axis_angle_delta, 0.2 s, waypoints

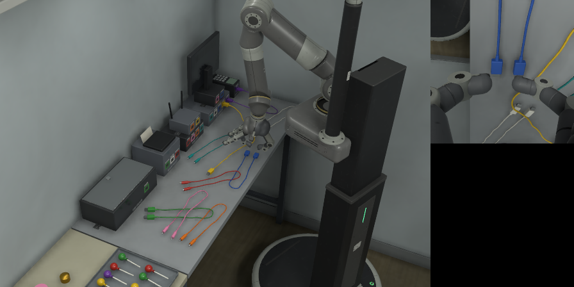R 360 94 65, 13 -9 -99, 87 48 7, 24, tips 0 -25 158, 30 122 159, 0 22 160, -30 119 162. Base. Camera -971 1521 1523, 60 -54 -60, -66 -75 1

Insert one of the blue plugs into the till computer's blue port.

position: -0.4 0.1 -0.2; rotation: 0.28 0.25 -0.93 1.3; gripper: 2.3; thumb: 0.0 0.0 0.0; index: 0.0 0.3 -0.3; middle: 0.0 0.0 0.0; ring: 0.0 0.6 -0.6
base: 0.0 0.0 0.0
